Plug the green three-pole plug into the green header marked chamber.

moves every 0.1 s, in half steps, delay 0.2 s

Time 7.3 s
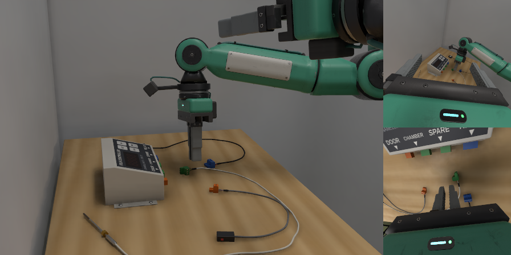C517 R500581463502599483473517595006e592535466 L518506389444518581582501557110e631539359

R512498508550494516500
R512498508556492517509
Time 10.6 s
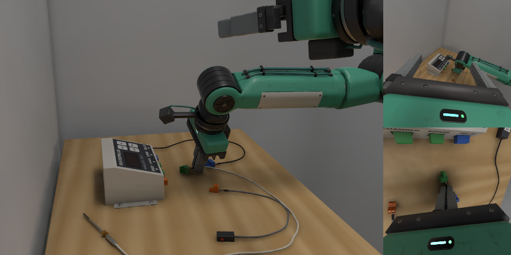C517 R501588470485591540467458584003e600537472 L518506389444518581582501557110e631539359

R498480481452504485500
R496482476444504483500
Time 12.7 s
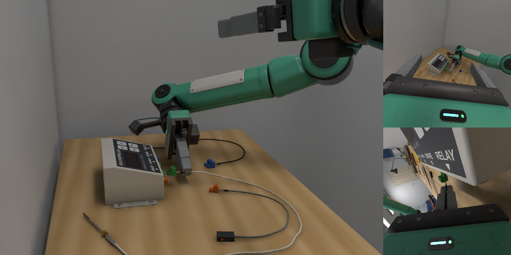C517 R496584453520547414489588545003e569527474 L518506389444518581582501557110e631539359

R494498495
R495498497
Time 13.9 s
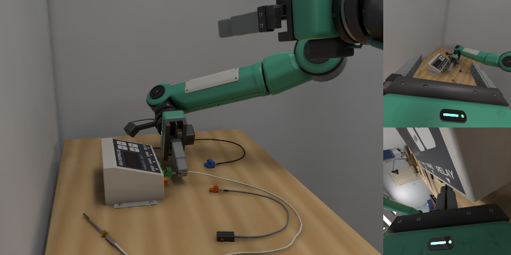C517 R493584452522546414493589546013e566526475 L518506389444518581582501557110e631539359

hold
R502494501
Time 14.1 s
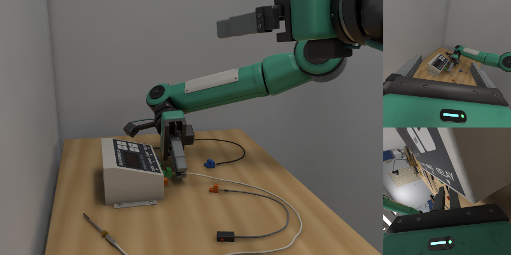C517 R493584452521546414493589546011e566526475 L517506389444518581582501557110e631539359

R500492509
R497488516503500504500e496498498
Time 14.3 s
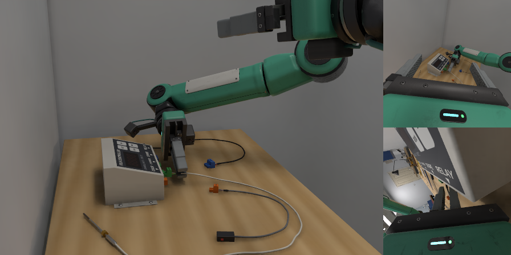C517 R493584452521546414493589546011e566526475 L518506389444518581582501557110e631539359

R496488513514504513503e516506481
R495488502524508523505
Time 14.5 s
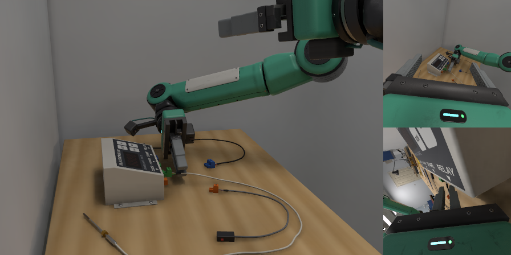C517 R493583454521547414492588547011e566526475 L518506389444518581582501557110e631539359

R495490496534512530500
R495488493541516535503
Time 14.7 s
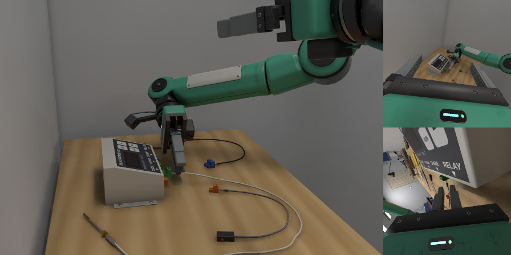C517 R492582454514556418486583554016e571528471 L518506390444518581582501557110e631539359

R494488495543516539500e582524464
R491488496545516540500e587530496
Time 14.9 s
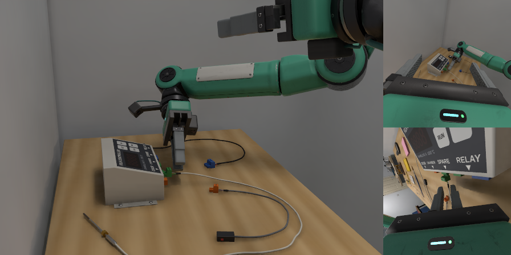C517 R491581454502569427480571567019e579530466 L518506389444518581582501557110e631539359

R491488496543516539500e588530521
R492488494542516541505e580522515
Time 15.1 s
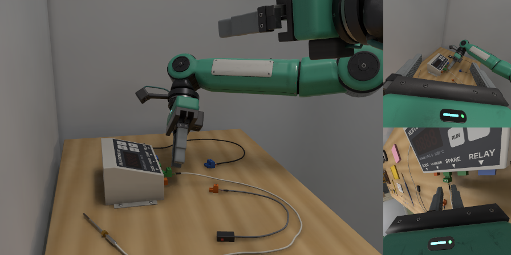C517 R490580453487579441475555579019e588533464 L518506389444518581582501557110e631539359

R492488494541516540500e573516515
R493488492540514537500e562510506
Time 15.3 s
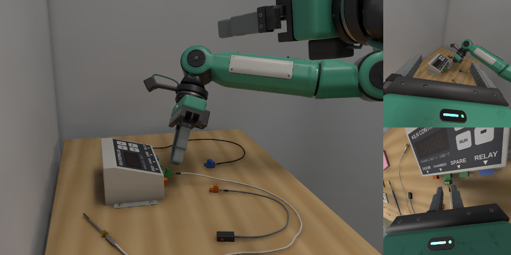C517 R489579453472585455473538588024e597536466 L518505389444518581582501557110e631539359

R494490495535512533500e547506508
R495492496527510527500e535506510
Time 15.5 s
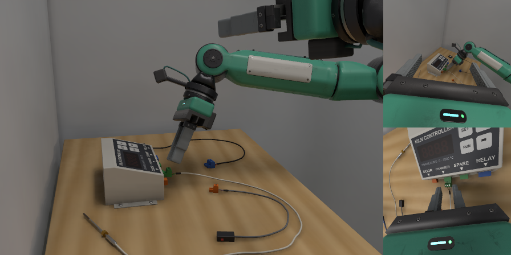C517 R488578452458586470473520594024e604537467 L518505389444518581582501557110e631539359

R496496498520508519500e521504508
R498496499513506511500
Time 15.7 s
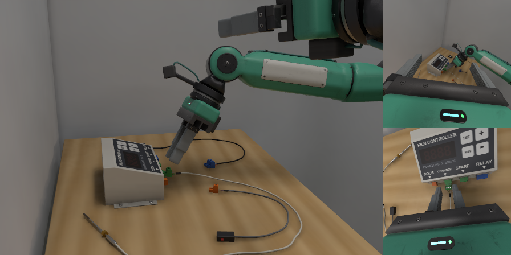C517 R487577451448583481475507597024e608538468 L518506389444518581582501557110e631539359

R500496500506502505500
hold
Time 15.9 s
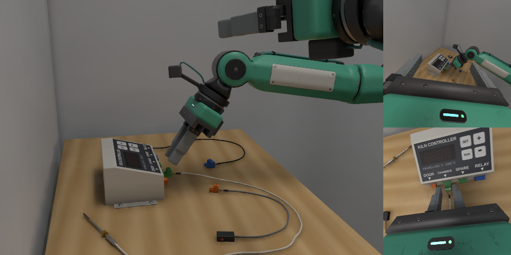C517 R487577451444582486477501597024e610538468 L518506389444518581582501557110e631539359

hold
R505512503499500502500
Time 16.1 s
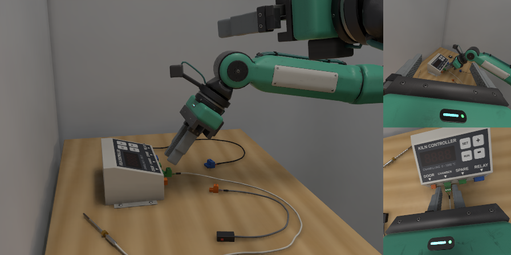C517 R487577451444582487477500597024e610538468 L518506389444518581582501557110e631539359

R510524503
R510530503499500502500
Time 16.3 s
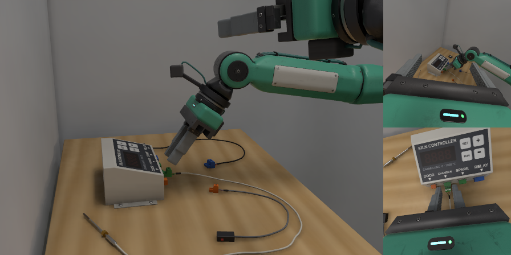C517 R487578451443581487477500597024e611538468 L518506389444518581582501557110e631539359

R507530504
R503528504501500503500
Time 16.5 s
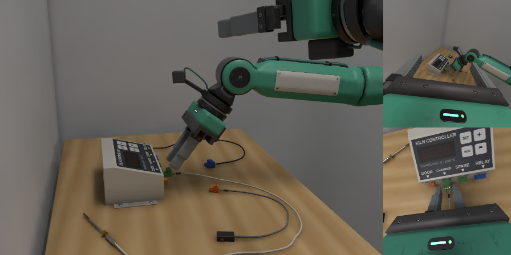C517 R488581451443581487477500597024e612538469 L518506389444518581582501557110e631539359

R497522501
hold
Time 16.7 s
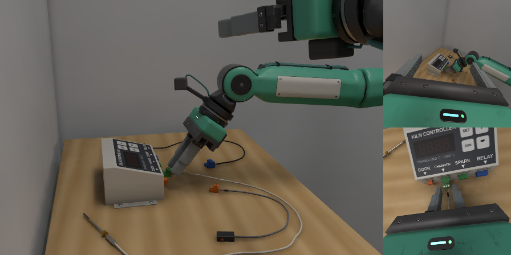C517 R488584451442581487477499597024e613538470 L518506389444518581582501557110e631539359

hold
R503498499
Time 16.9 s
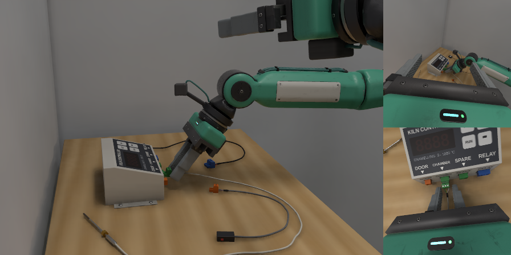C517 R488586451442580487477499597024e612538470 L518506389444518581582501557110e631539359

R503498499500500500476
hold
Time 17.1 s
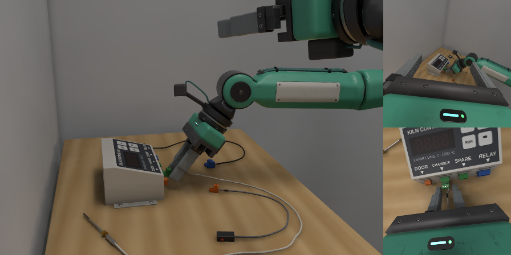C517 R488586451442580487477499597024e612538470 L518506389444518581582501557110e631539359

R502498501
hold
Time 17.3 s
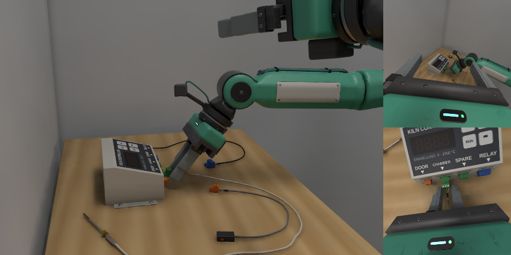C517 R488586451442581487477499597014e612538470 L518506389444518581582501557110e631539359

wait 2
R500498500
R494498499
R492498498
R487498498
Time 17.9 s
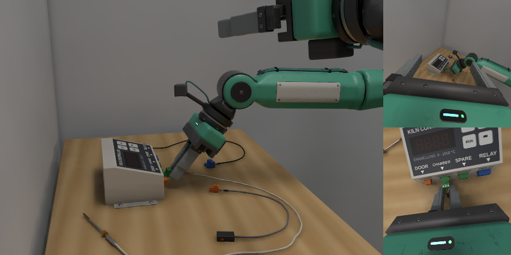C517 R488586451442581487477499597014e612538470 L518506389444518581582501557110e631539359

R484498497
R482498496
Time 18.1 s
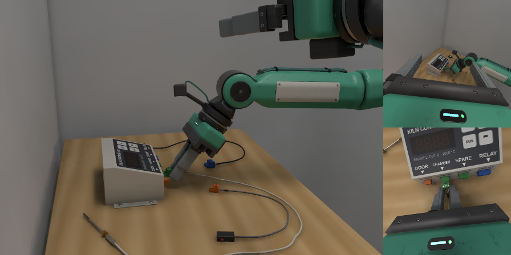C517 R488586451443581487477499597014e611538470 L518505389444518581582501557110e631539359

R482500496498500504500
R479500497
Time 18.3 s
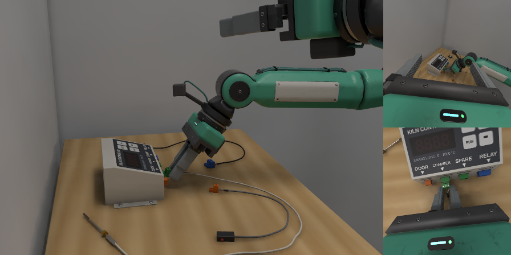C517 R487586451443581487477499597014e611538469 L518505389444518581582501557110e630539359

R478500496
hold
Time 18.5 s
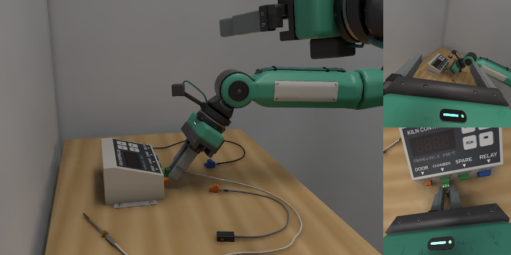C517 R487586451443581487477500597014e610538470 L518505389444518581582501557110e630539359

hold
R489500499
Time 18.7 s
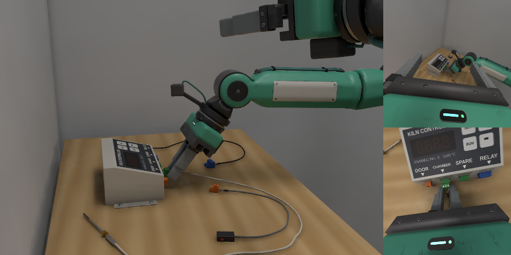C517 R487586451443581487477500597014e610538470 L518505389444518581582501557110e630539359

R496498500
R502498501
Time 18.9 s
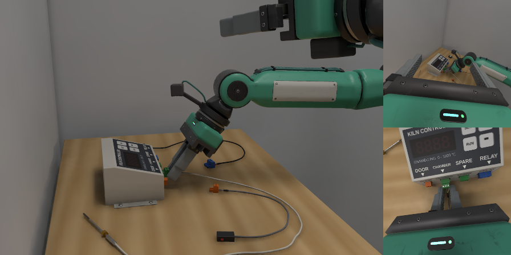C517 R487586451443581487477500597014e610538470 L518505389444518581582501557110e630539359

R506498501
hold
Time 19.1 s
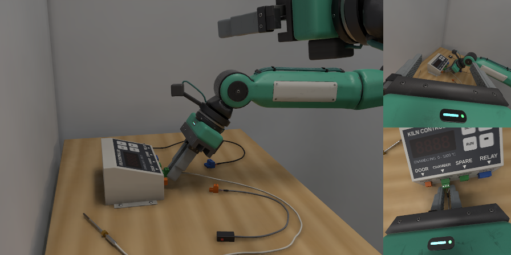C517 R487586451443581487477500597014e610538470 L518506389444518581582501557110e630539359

hold
hold
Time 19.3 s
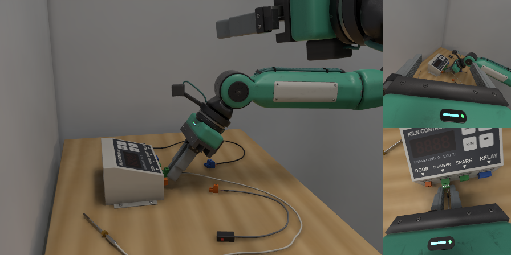C517 R487586451442580487477500597014e611538470 L517506389444518581582500557110e630539359

hold
R504498502500500500513
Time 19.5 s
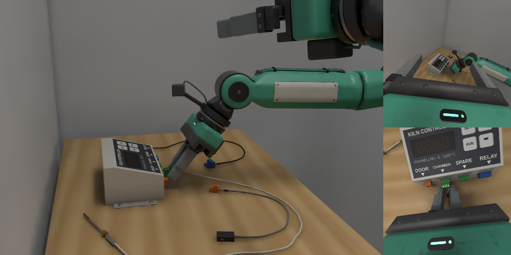C517 R487586451442580487477500597014e611538470 L518506389444518581582501557110e631539359

hold
R502498501
R502498501
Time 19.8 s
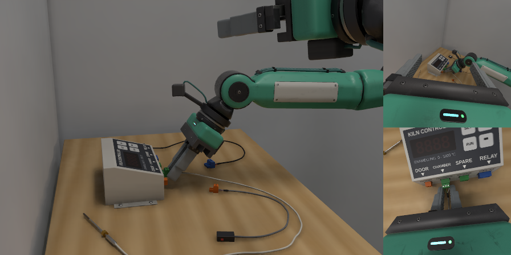C517 R487586451442581487477500597027e612538470 L518506389444518581582501557110e631539359

R506490501
R514480503
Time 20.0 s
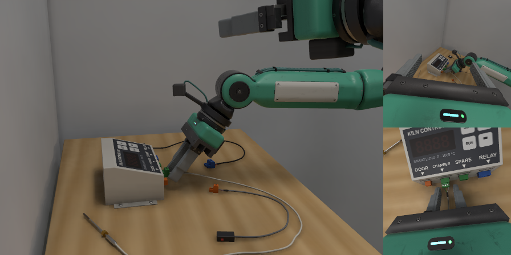C517 R487586451442580487477500597027e611538470 L518505389444518581582501557110e631539359

R523466502
R530454503
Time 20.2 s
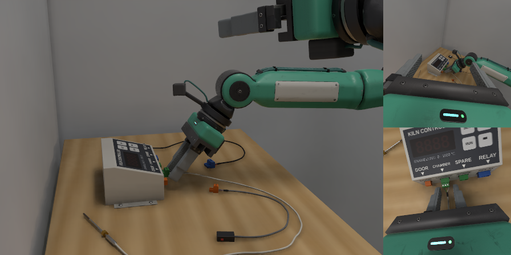C517 R488585451442581487477500597027e613538470 L518506389444518581582501557110e631539359

R533444501e523502518
R533438496e519504525
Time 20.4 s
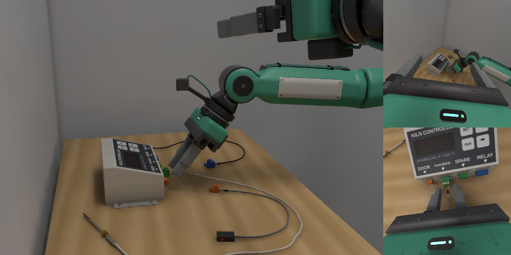C517 R490581451442580487477500597027e616538470 L518506389444518581582501557110e631539359

R531442495e516502512
R525452494
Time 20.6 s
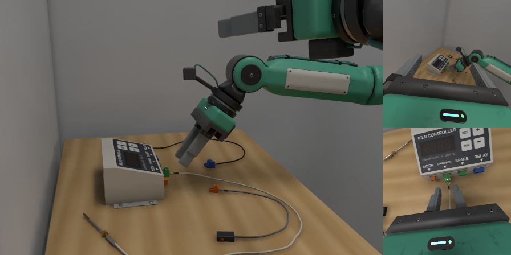C517 R493576451442580487477500597027e617539471 L518505389444518581582501557110e631539359

R518466495
R511478496
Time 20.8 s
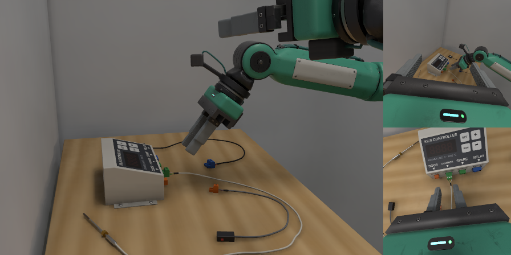C517 R497568451442580487477500597027e620539472 L518506389444518581582501557110e631539359

R505488498
hold
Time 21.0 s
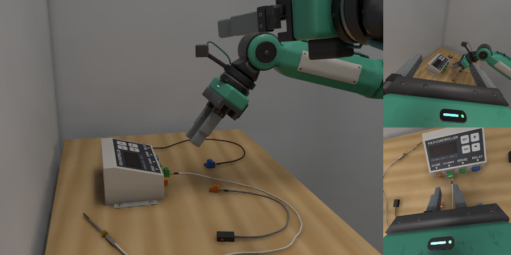C517 R498565450442580487477500597027e621539472 L518506389444518581582501557110e630539359

hold
hold
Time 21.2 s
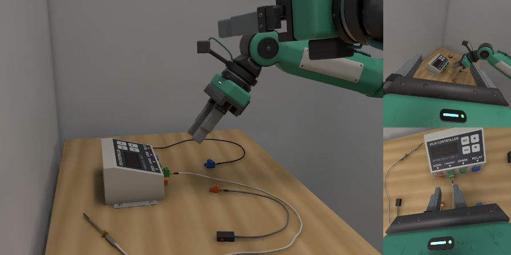C517 R499565450442580487477500597027e621539472 L518506389444518581582501557110e630539359

hold
hold
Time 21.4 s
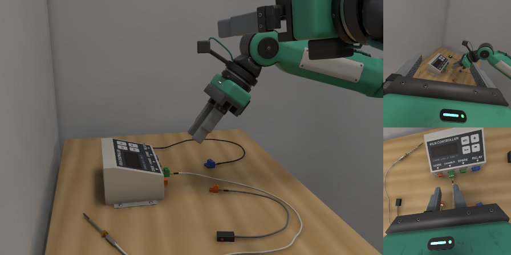C517 R499565450442580487477500597027e621539472 L518506389444518581582501557110e630539359

hold
hold
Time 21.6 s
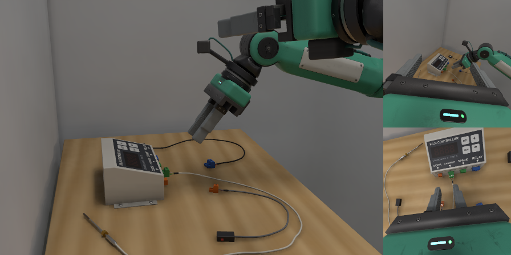C517 R499565450442580487477500597027e621539472 L518506389444518581582501557110e631539359

hold
hold
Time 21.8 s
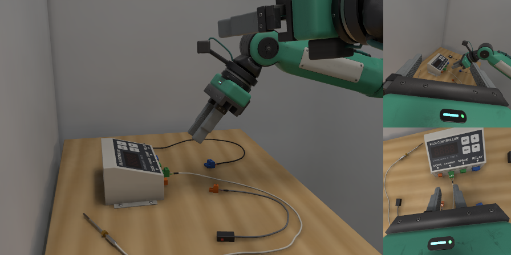C517 R498565450442580487477500597027e621539472 L518506389444518581582501557110e631539359

hold
hold
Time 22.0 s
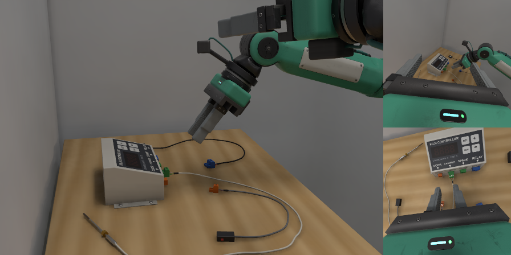C517 R498565450442580487477500597027e621539472 L518506389444518581582501557110e631539359

done
